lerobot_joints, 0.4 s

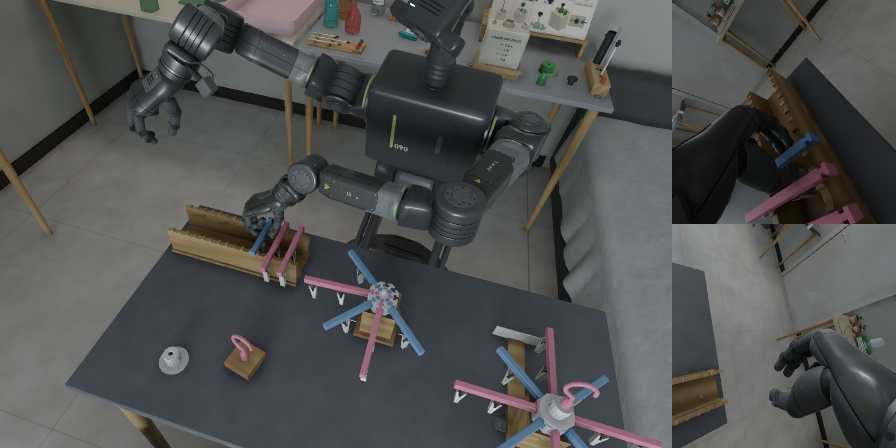R joints 157 63 -119 97 78 -105 55, 466 -458 340, -17 -16 -97, 77 -63 -4, 23, tips 15 28 125, 24 66 126, 6 66 125, -10 40 66, -22 39 60. L joints 100 -12 -92 81 73 -53 12, 415 -273 88, 18 2 -98, -10 99 0, 23, tips 15 -28 124, 23 -66 125, 6 -66 125, -10 -40 66, -21 -39 59. Torso joints 169. Base. Camera 1001 114 861, -64 -23 -73, -39 92 6
{"right_j1.pos": 157.5, "right_j2.pos": 63.0, "right_j3.pos": -119.4, "right_j4.pos": 97.5, "right_j5.pos": 78.2, "right_j6.pos": -105.0, "right_j7.pos": 55.3, "right_grip.pos": 24, "right_thumb_x.pos": 14.6, "right_thumb_y.pos": 27.6, "right_thumb_z.pos": 124.6, "right_index_x.pos": 23.6, "right_index_y.pos": 65.8, "right_index_z.pos": 125.6, "right_middle_x.pos": 6.5, "right_middle_y.pos": 65.8, "right_middle_z.pos": 125.2, "right_ring_x.pos": -10.1, "right_ring_y.pos": 40.1, "right_ring_z.pos": 65.9, "right_little_x.pos": -21.7, "right_little_y.pos": 39.4, "right_little_z.pos": 59.8, "left_j1.pos": 100.3, "left_j2.pos": -12.2, "left_j3.pos": -92.4, "left_j4.pos": 80.7, "left_j5.pos": 73.1, "left_j6.pos": -52.7, "left_j7.pos": 11.6, "left_grip.pos": 24, "left_thumb_x.pos": 14.9, "left_thumb_y.pos": -28.0, "left_thumb_z.pos": 124.4, "left_index_x.pos": 23.5, "left_index_y.pos": -66.2, "left_index_z.pos": 125.5, "left_middle_x.pos": 6.3, "left_middle_y.pos": -66.0, "left_middle_z.pos": 125.3, "left_ring_x.pos": -10.2, "left_ring_y.pos": -40.2, "left_ring_z.pos": 66.1, "left_little_x.pos": -21.0, "left_little_y.pos": -39.0, "left_little_z.pos": 59.2, "t1.pos": 169.4, "forward.pos": 0.0, "left.pos": 0.0, "turn_left.pos": 0.0}

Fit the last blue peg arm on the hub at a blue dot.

{"right_j1.pos": 157.5, "right_j2.pos": 63.0, "right_j3.pos": -119.4, "right_j4.pos": 97.5, "right_j5.pos": 78.2, "right_j6.pos": -105.0, "right_j7.pos": 55.3, "right_grip.pos": 25, "right_thumb_x.pos": 14.7, "right_thumb_y.pos": 27.7, "right_thumb_z.pos": 124.6, "right_index_x.pos": 23.6, "right_index_y.pos": 66.2, "right_index_z.pos": 125.7, "right_middle_x.pos": 6.5, "right_middle_y.pos": 65.8, "right_middle_z.pos": 125.2, "right_ring_x.pos": -10.1, "right_ring_y.pos": 40.9, "right_ring_z.pos": 65.3, "right_little_x.pos": -21.5, "right_little_y.pos": 39.5, "right_little_z.pos": 59.8, "left_j1.pos": 100.3, "left_j2.pos": -12.3, "left_j3.pos": -92.4, "left_j4.pos": 80.4, "left_j5.pos": 73.2, "left_j6.pos": -52.6, "left_j7.pos": 11.3, "left_grip.pos": 18, "left_thumb_x.pos": 14.9, "left_thumb_y.pos": -33.0, "left_thumb_z.pos": 124.4, "left_index_x.pos": 23.5, "left_index_y.pos": -61.3, "left_index_z.pos": 125.5, "left_middle_x.pos": 6.3, "left_middle_y.pos": -61.0, "left_middle_z.pos": 125.3, "left_ring_x.pos": -10.4, "left_ring_y.pos": -40.3, "left_ring_z.pos": 66.0, "left_little_x.pos": -20.7, "left_little_y.pos": -39.0, "left_little_z.pos": 59.1, "t1.pos": 169.4, "forward.pos": 0.1, "left.pos": -0.2, "turn_left.pos": 0.0}
